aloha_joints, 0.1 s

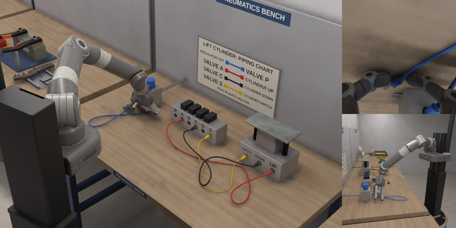R joints -40 80 -44 74 -92 -39 72, 779 162 6, 34 3 -94, 5 100 5, 28, tips 0 -27 157, 30 125 157, 0 24 161, -30 125 157. Torso joints 877. Base. Camera -958 -1121 1401, 70 46 -54, 55 -84 0
[-0.696, 1.401, -0.771, 1.286, -1.609, -0.676, 1.254, 0.18, 0.000, -0.027, 0.157, 0.030, 0.125, 0.157, 0.000, 0.024, 0.161, -0.030, 0.125, 0.157, 0.877, 0.000, 0.000, 0.000]

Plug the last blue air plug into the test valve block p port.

[-0.695, 1.403, -0.770, 1.284, -1.610, -0.676, 1.256, 0.19, 0.000, -0.026, 0.158, 0.030, 0.125, 0.157, 0.000, 0.024, 0.160, -0.030, 0.125, 0.157, 0.877, 0.000, 0.000, 0.000]
